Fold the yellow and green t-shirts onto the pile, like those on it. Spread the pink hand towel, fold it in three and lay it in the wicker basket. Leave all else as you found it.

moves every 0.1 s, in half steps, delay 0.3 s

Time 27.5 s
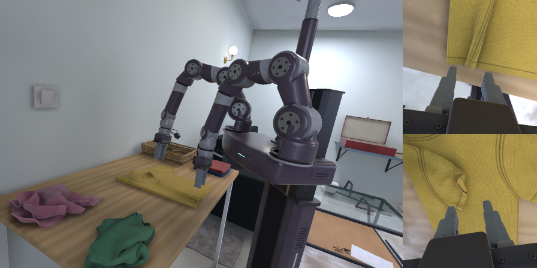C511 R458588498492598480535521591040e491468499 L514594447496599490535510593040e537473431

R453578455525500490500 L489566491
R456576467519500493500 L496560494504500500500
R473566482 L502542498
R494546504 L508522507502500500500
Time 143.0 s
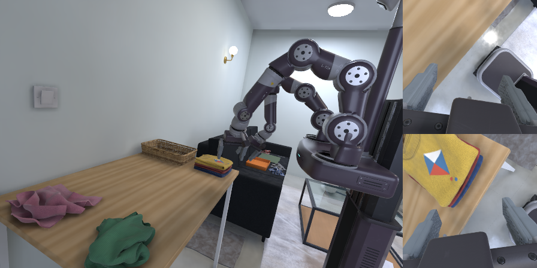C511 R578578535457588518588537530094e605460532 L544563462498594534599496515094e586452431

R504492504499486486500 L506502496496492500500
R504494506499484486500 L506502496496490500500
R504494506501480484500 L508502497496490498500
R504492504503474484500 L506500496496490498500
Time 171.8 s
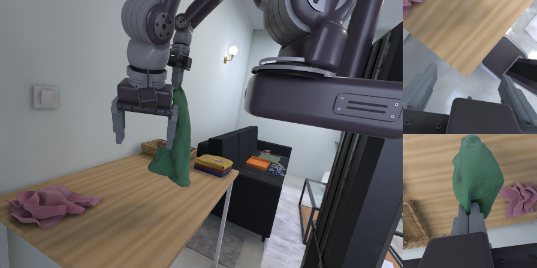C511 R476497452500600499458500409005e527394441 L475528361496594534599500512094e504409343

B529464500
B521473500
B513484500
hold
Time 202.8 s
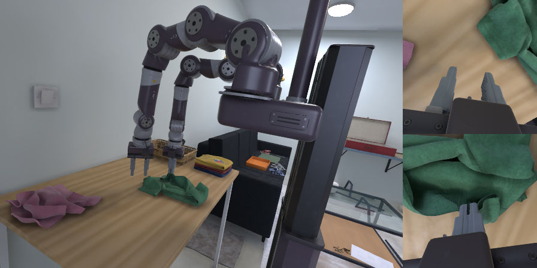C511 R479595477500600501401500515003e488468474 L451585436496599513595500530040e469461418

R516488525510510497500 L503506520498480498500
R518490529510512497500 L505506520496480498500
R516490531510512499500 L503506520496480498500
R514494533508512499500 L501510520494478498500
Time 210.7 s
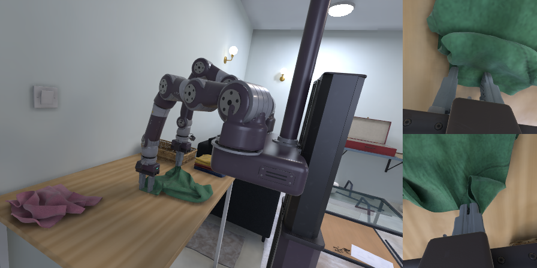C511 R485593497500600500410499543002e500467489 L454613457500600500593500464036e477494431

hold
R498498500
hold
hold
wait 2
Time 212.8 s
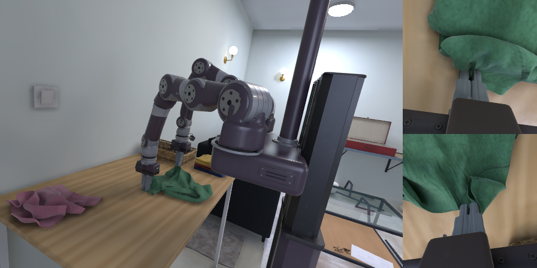C511 R485593497500600500410499543002e500467489 L454613457500600500594500465003e477494431

hold
L502506496500500500504
R502498498500502500500 L502502496
R504500502500506500500 L502486494
R505502508500514500500 L499468490500498500500
R509504515500522500500 L491448481500490500500
R511506519500526500500 L482442469500482500500
R512510525500528500500 L473450454500474500500
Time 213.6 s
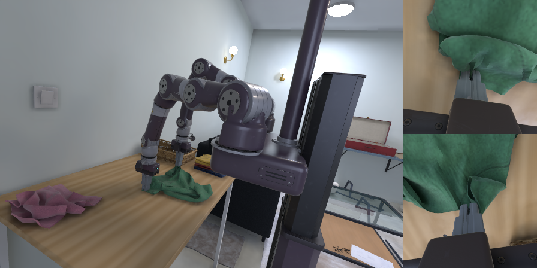C511 R485593498500600500410500544002e500467489 L454612457500600500593500464004e477493431

R512514527500530500500 L464462441500468498500
R512516525500530500500 L460476437500466498500
R512514523502528500500 L460488439500466500500
R512514523502526500500 L464500441498468502500
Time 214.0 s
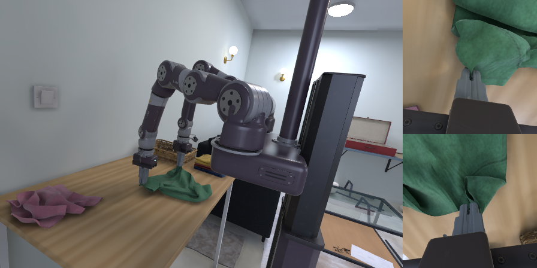C511 R488595503500600500421500561002e502470495 L449601449500600500598500478004e473481425

R511514521500524500500 L468504450498472502500
R509514517500522500500 L475508460500476500500
R505512510500518500500 L482508473500482500500
L491504485500490500500
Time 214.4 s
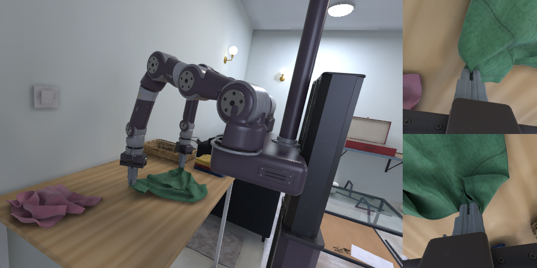C511 R490599508500600500435500576002e503473499 L441599437500600500600500502004e467480417

hold
hold
R502498498
hold
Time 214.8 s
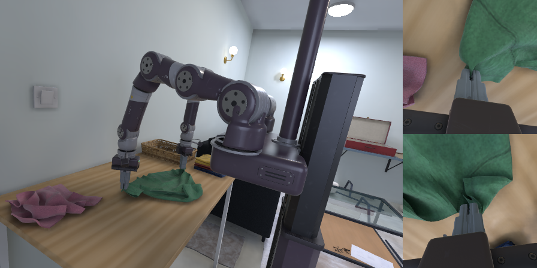C511 R490601510500600500443500582002e503475500 L438601432500600500599500512004e465481415

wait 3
R489502509500504500500 L492504499
R478506522500506502500 L480508499
R468512532497506508500 L470514500
R462516533493504514500 L466518502
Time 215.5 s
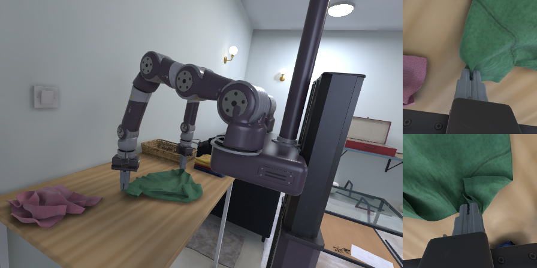C511 R490601510500600500443500582002e503476501 L438601433500600500599500512004e465481415

R462520533491504515500 L466522502500498502500
R464522529491504517500 L468524504
R472522522493504516500 L476526504
R481520515495502512500 L486524503
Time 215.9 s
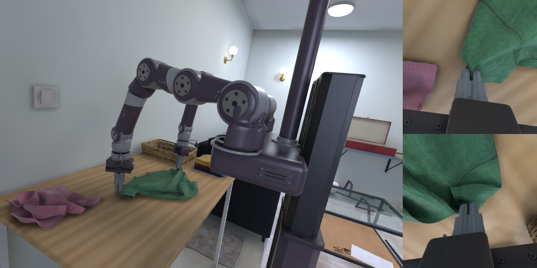C511 R482605517493600495446500584002e504481505 L431605433500600500599500513004e463488413

R491512507498500506500 L494514500
L498504498
hold
hold
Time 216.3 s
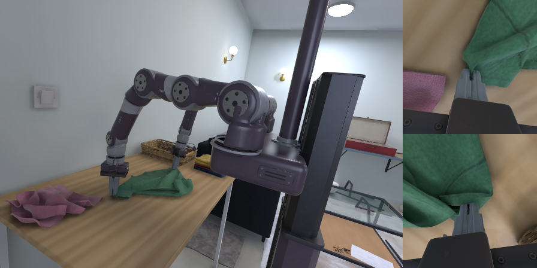C511 R477609521485599491448500585002e506487509 L427610434500600500599500513004e462495413

hold
R502498498
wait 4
R502496498500500500540 L500496498500500500540
R504492500500500500540 L500494496500500500540
R506484502500500500540 L498488494500500500539
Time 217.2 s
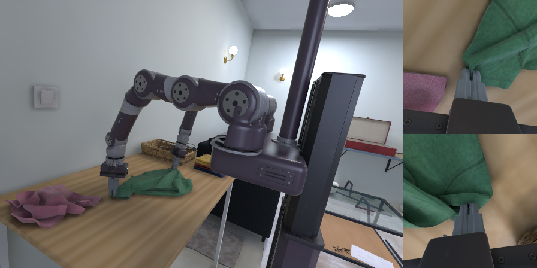C511 R478609521485599491447500585002e506487509 L427610434500600500599500513004e462495413

R510474503500500500522 L499480492
R510460505 L497460492
R514446503 L501442492502502500500
R517432493500494500500 L516426495504508500500
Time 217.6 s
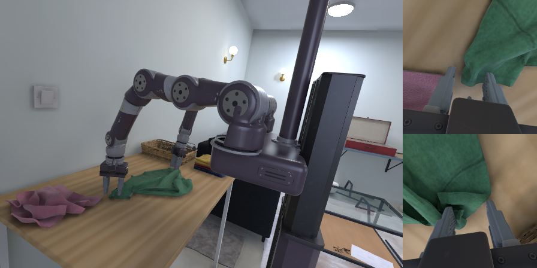C511 R478607522485599491447500585060e507485509 L426609433500600500599500513044e462493413

R522426479500488500500 L534422498506514500500
R524438472500486500500 L548434503506516500500
R524456470500486500500 L556452506506516498500
R522466470500484500500 L558462506506516498500
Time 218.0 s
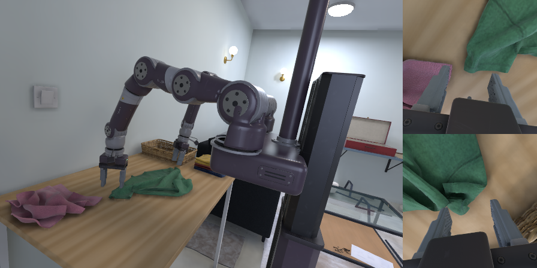C511 R481595522485599491445500584060e510472508 L428596432499600502600501509060e464478411

R520468469500484500500 L558464506504516498500
R525472464498484498500 L564470507504516498500
R531478460498484498500 L570478507504516498500
R533482458500484500500 L572480507504516498500
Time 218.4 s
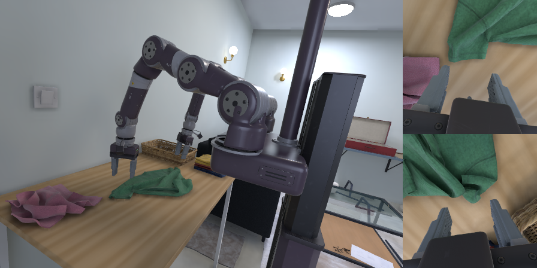C511 R485586516486598490437499577060e512463505 L439586434499600506600501498060e469466412

R531482458500484500500 L572482507504516498500
R531486458500482500500 L570486507506516498500
R531492460500482500500 L570492507506518498500
R533494458500484498500 L570492507504518496500
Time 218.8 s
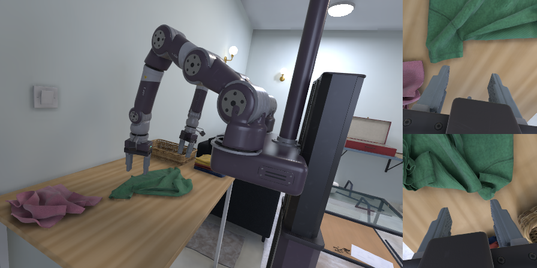C511 R491582508488599488428499570060e514457501 L453581436501600509599501486060e476459414

R533494460500484498500 L568492505504516496500
R529496466498484500500 L558494504504514498500
R522498472498486500500 L548498501502512500500
R520498475500488500500 L542500499500512500500
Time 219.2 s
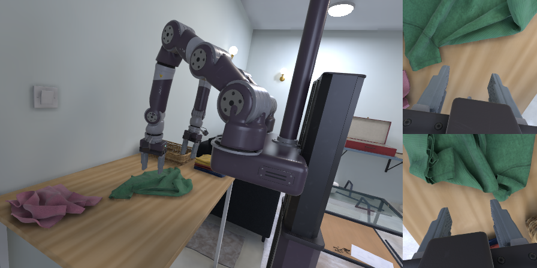C511 R497580501490599487420500560060e514454498 L467580438503599512597500474060e482455417

R520500473500488500500 L540500499500512498500
R522500474500488500500 L540500499500510498500
R518500477500490500500 L532500498500508500500e513498509
hold
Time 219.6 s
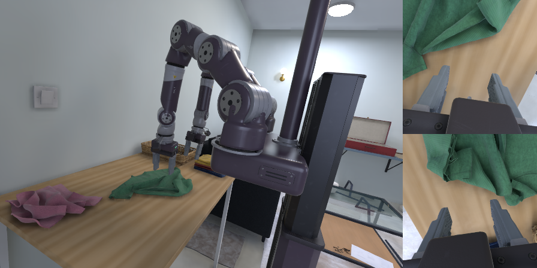C511 R501579495491599485415500552060e515454496 L477579439504599513594500466060e487454419

R504500496
hold
hold
L502498498
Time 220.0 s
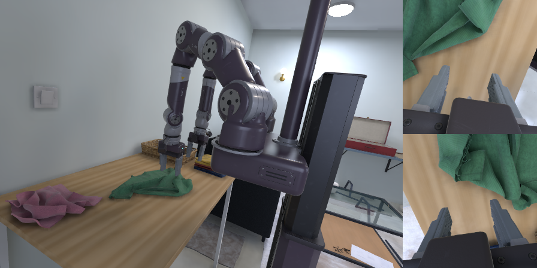C511 R504579492491598485412500547060e517454494 L482579439505599512592500461060e489454420

hold
hold
hold
B499499500
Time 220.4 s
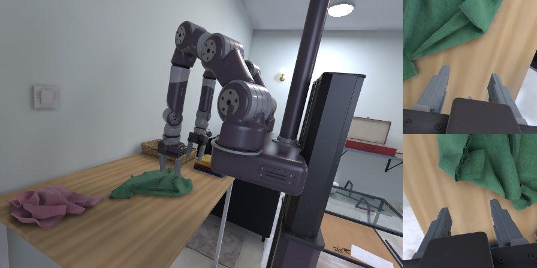C511 R504580492492598485412500547060e517454494 L482579439505599512592500461060e489454420

B493494500
B482485500
B470475500
B461468499
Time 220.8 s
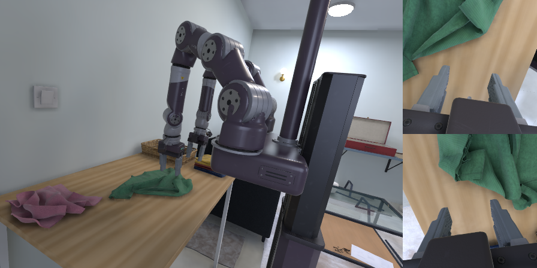C511 R504580492492598485412500547060e518454495 L482580439505599512592500461060e490454420

B457464499
B459465499
B465471500
B476480500
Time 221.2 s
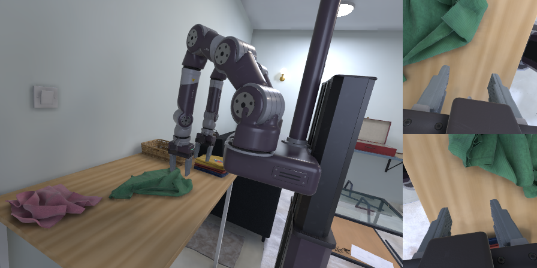C511 R521579497492599485412500548060e537454500 L498579444505599513592500461060e509454426

B489490500
hold
hold
hold
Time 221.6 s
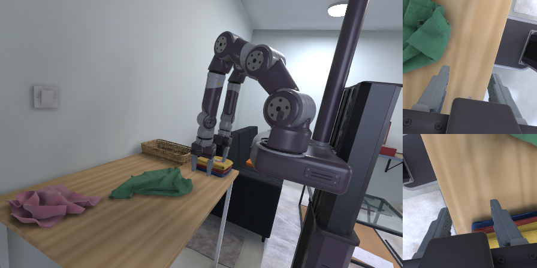C511 R537580502491598485412499548060e549454504 L515579449505599512592500461060e521454430

hold
hold
hold
hold
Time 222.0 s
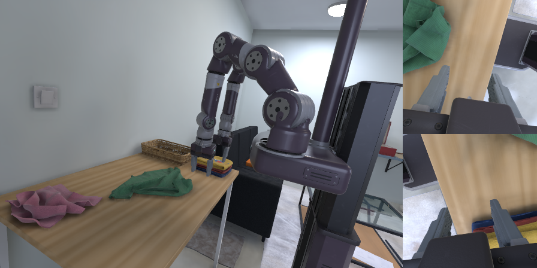C511 R536580502492599485412500548060e550454504 L513580449506599513592500461060e522454430

hold
hold
hold
R500498498 L494502504500484500493
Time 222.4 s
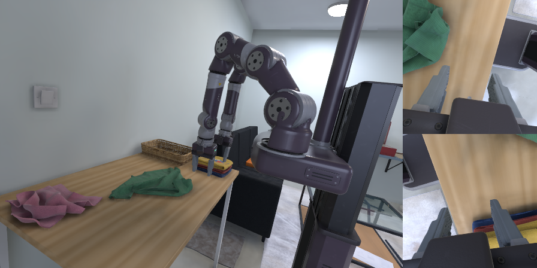C511 R537580502492598485412500548060e550454504 L514579449505599512592500461060e522454430

R496498498500502500500 L485506507498470500500
R494500498500504500500 L481510509496462498500
R492500499500504500500 L479510511496462498500
R492498499 L479508511498462500500
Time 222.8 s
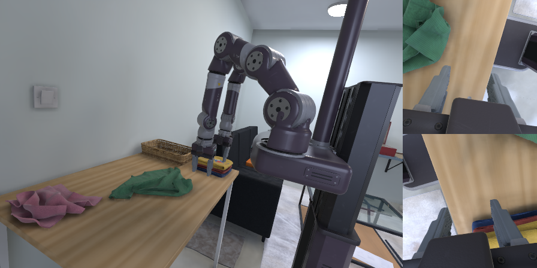C511 R536579502491598485412500548060e549454504 L513580450504599513595500468053e521455431

R494498498500504500500 L479508511498462500500
R496498498e504504494 L481506511498462500500e494508506
R494498500 L481508511496462498500
R494500500500502500500 L479508513496462498500
